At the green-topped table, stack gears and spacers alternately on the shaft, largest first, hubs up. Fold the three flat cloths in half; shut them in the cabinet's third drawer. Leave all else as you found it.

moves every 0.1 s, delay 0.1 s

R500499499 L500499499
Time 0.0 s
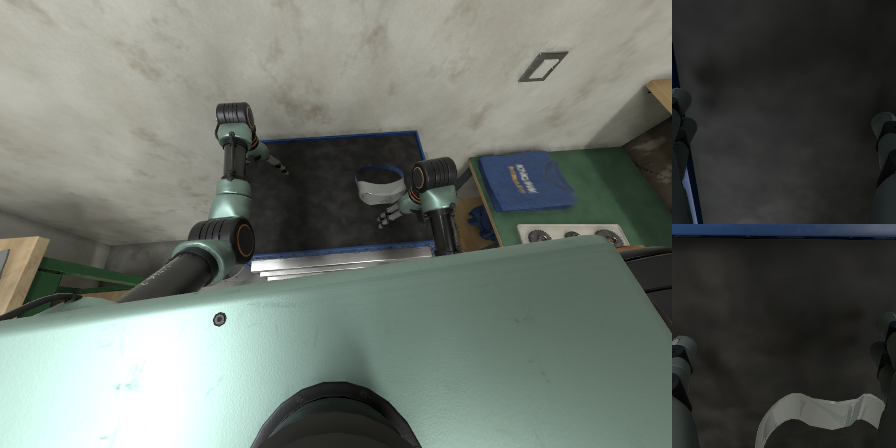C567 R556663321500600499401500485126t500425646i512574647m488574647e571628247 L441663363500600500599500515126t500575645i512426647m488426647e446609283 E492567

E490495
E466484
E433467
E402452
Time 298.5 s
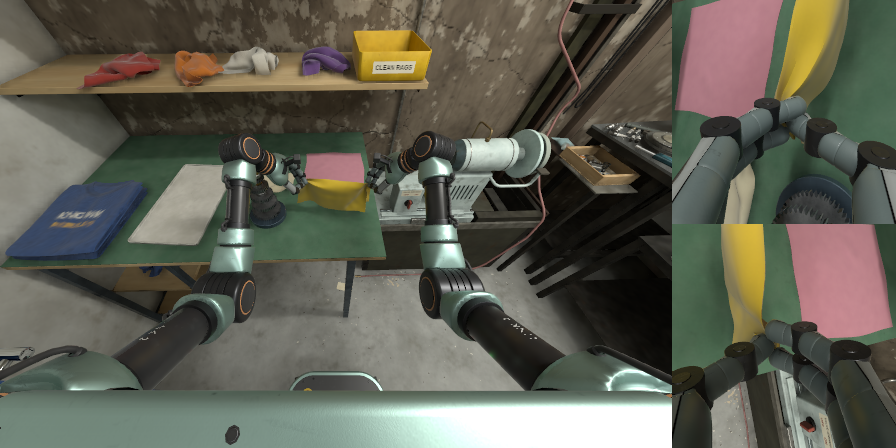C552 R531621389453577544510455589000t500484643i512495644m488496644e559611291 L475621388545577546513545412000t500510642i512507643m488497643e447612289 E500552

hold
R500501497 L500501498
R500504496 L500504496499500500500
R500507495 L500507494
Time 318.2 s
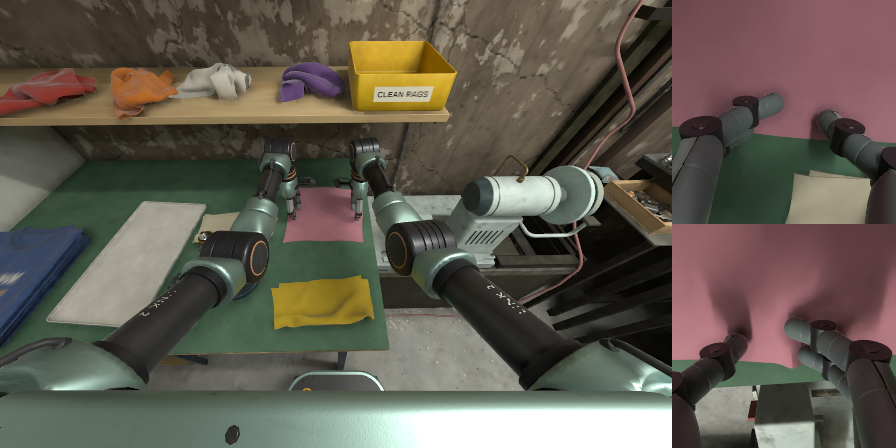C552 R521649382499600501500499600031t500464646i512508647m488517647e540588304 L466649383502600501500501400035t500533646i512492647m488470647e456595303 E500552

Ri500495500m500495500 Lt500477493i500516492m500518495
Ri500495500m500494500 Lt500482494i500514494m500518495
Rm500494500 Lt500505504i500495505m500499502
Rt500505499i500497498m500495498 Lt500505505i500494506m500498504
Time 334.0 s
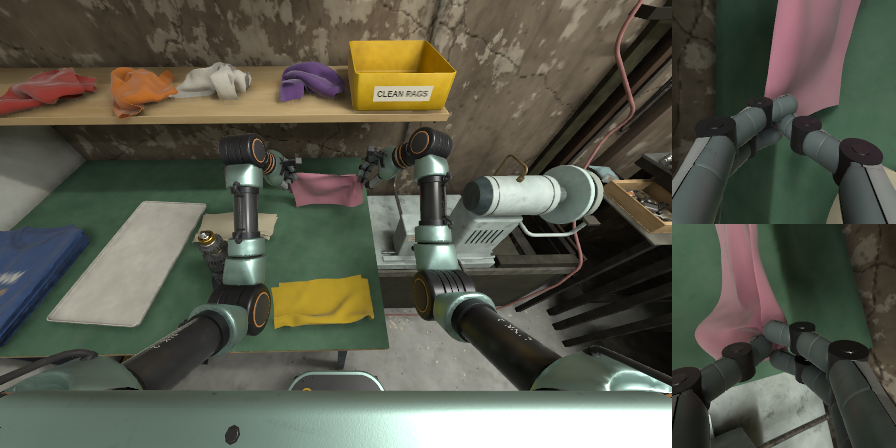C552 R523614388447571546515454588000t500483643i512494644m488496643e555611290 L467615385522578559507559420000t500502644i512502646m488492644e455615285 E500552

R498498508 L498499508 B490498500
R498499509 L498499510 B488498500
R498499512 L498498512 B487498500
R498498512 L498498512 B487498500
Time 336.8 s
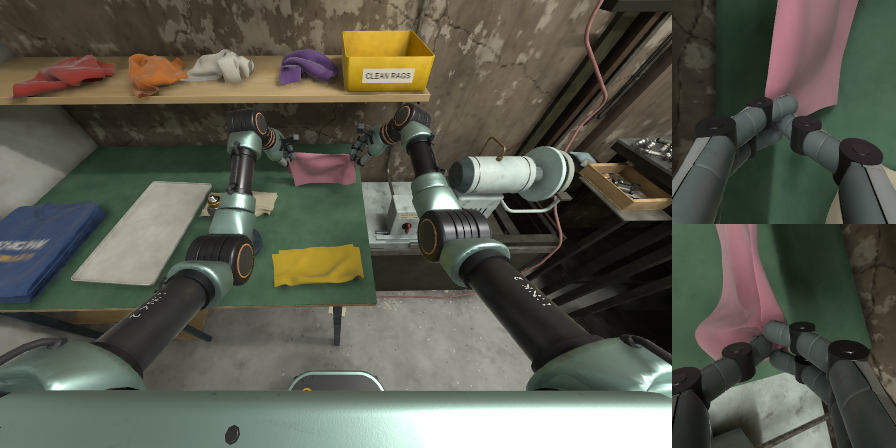C552 R519614414447571547515453587000t500483643i512494644m488496643e555585308 L463615411522578559507559420000t500502644i512502646m488492644e448597302 E500552

hold
hold
hold
hold
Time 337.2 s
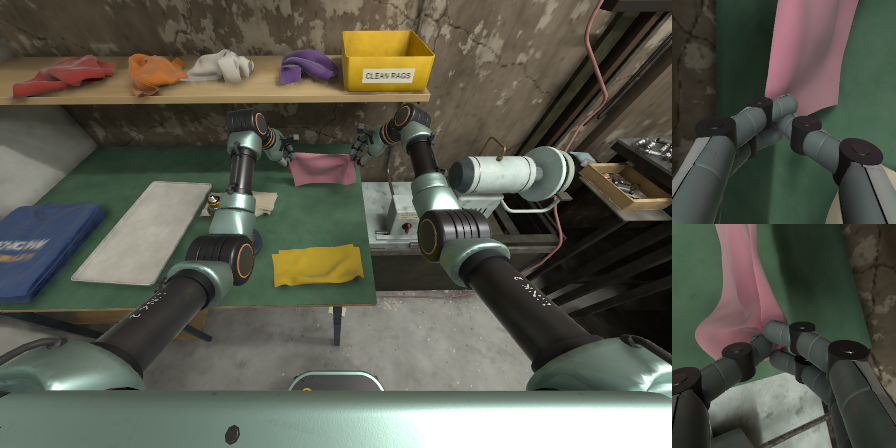C552 R519614414447571547515453587000t500483643i512494644m488496643e555585308 L463615411522578559507559420000t500502644i512502646m488492644e448597302 E500552

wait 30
R501501497 L500501497
R501504495499500500500 L501504495
R501506493 L502507493
R502508491498499500500 L502508491
R502511488 L502510489
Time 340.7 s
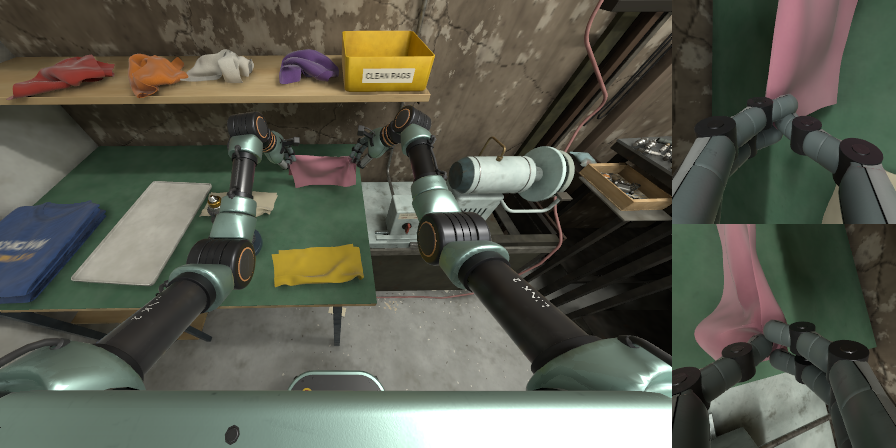C552 R519616413447571546515454588000t500483643i512494644m488496643e555587307 L463618410522578559507559420000t500502644i512502646m488492644e448599300 E500552

R502511486498499499500 L502512487
R501511485498499499500 L501511486
R500510484 L500510484
R500509482 L499509483
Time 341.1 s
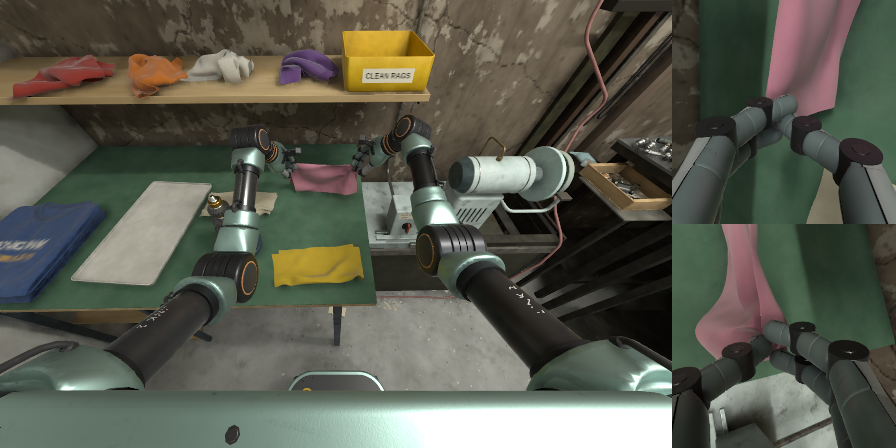C552 R520621408447573543513457589000t500483643i512494644m488496643e555593304 L464623405522578559507559420000t500502644i512502646m488492644e449605296 E500552

R500508482 L500508482
R500508482 L500508482
R500508482 L500508482
R500509482 L500509483
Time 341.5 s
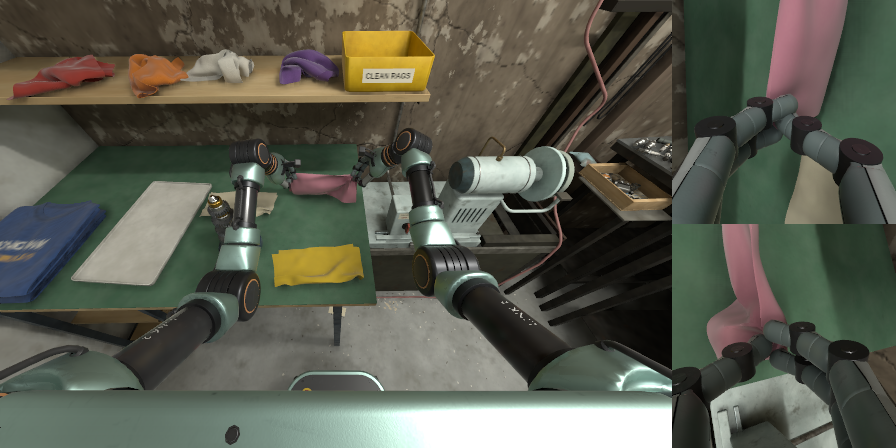C552 R520626401447573543513457589000t500483643i512494644m488496643e555602298 L464627398522578559507559420000t500502644i512502646m488492644e450612289 E500552

R500509482 L500510483
R499509483 L500510483
R499510484 L500509484
R500510484 L500510484
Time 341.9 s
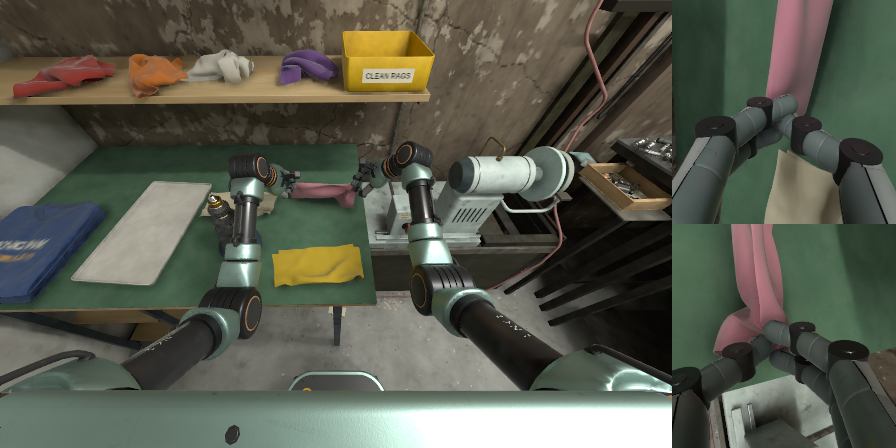C552 R520630393447573543513457589000t500483643i512494644m488496643e554610291 L464632390522578559507559420000t500502644i512502646m488492644e450617282 E500552

R501510484 L500510484
R500511483 L500511484
R500510484 L500510484
R500511484 L500510484
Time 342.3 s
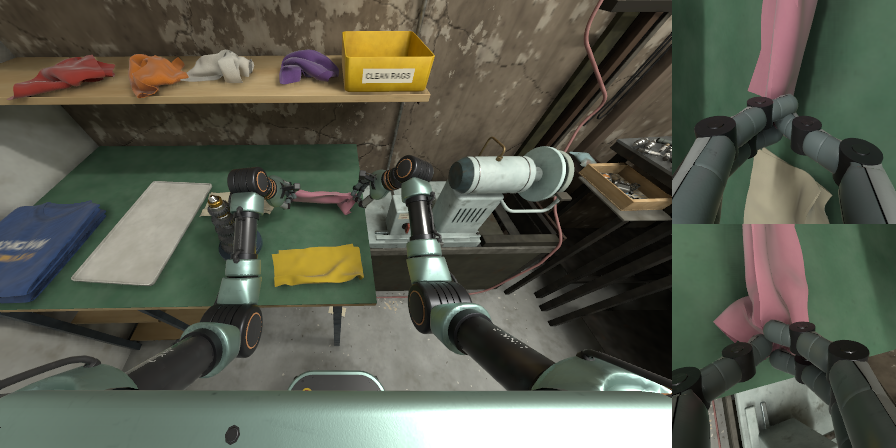C552 R520635386447573543513457589000t500483643i512494644m488496643e553616285 L464636384522578559507559420000t500502644i512502646m488492644e451622276 E500552

R500511484 L500510484
R500511484 L500511484
R500510484 L500511485
R500509486 L500509487
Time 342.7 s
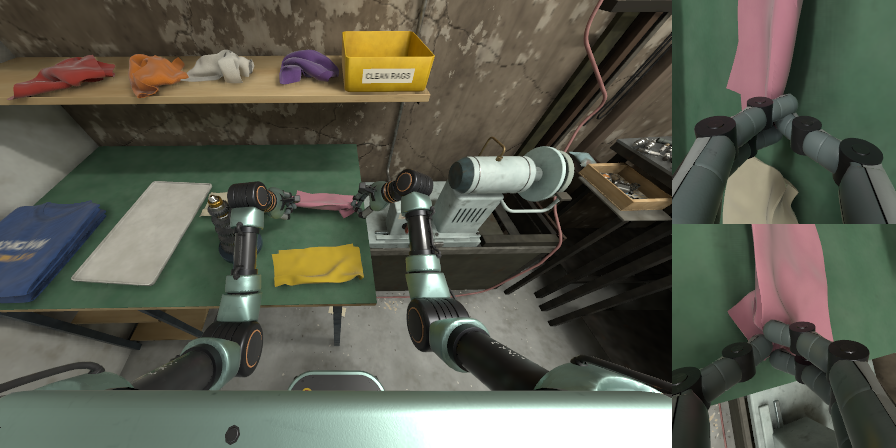C552 R520640380447573543513457589000t500483643i512494644m488496643e553620278 L464642377522578559507559420000t500502644i512502646m488492644e452626268 E500552

R500508489 L500508488
R500505491 L500505491
R500503494 L500504494
R500502496
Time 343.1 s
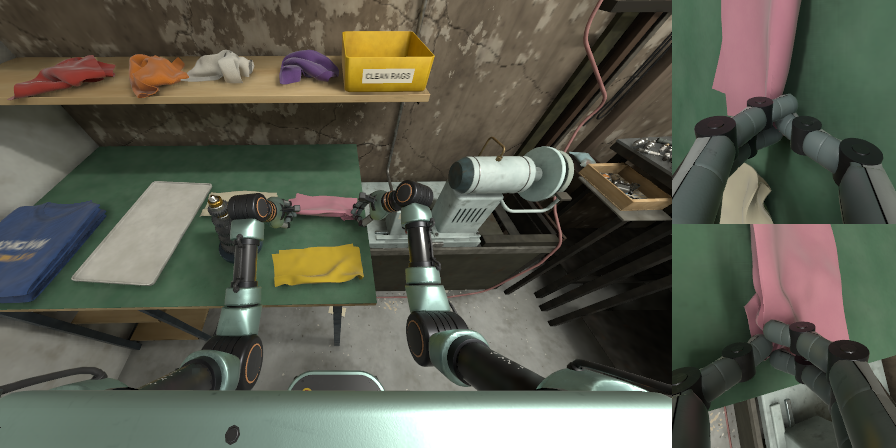C552 R520644375447573543513457589000t500483643i512494644m488496643e552623273 L464645372522578559507559420000t500502644i512502646m488492644e452628263 E500552

hold
hold
hold
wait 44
B498500500
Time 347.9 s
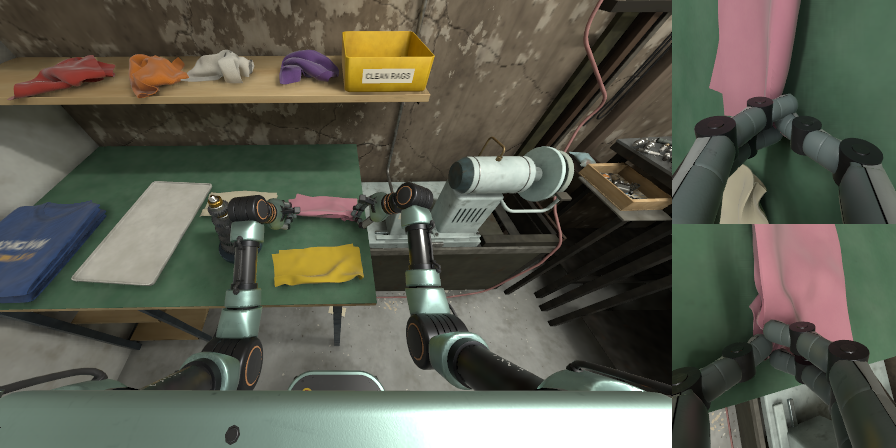C552 R520645374447573543513457589000t500483643i512494644m488496643e552624272 L464646372522578559507559420000t500502644i512502646m488492644e452628263 E500552

B487500500
B472500500
B462500500
B462500500
